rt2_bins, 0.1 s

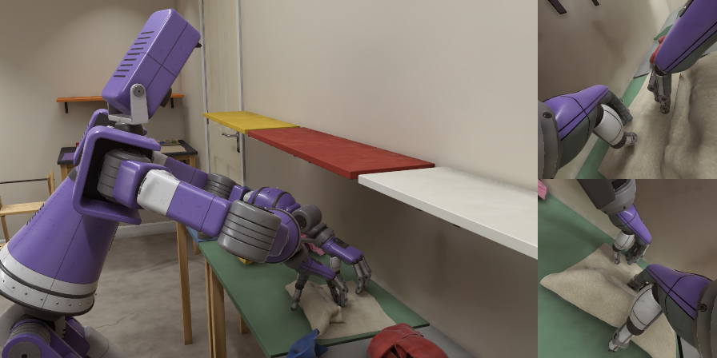R 505 -180 20, 0 0 -100, 100 -3 0, 96, tips 15 -12 123, 21 104 125, 4 106 125, -13 107 122. L 625 -134 19, 13 -16 -98, -63 75 -20, 22, tips 15 -28 125, 21 -65 125, 4 -65 125, -12 -66 122. Base. Camera 17 -1287 605, 31 93 -22, 95 -32 -2

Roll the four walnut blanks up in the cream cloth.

0 126 128 128 128 128 128 0 128 128 128 128 128 128 128 128 128 128 128 128 128 128 128 128 128 128 193 128 128 128 128 128 128 128 128 128 128 128 128 128 128 128
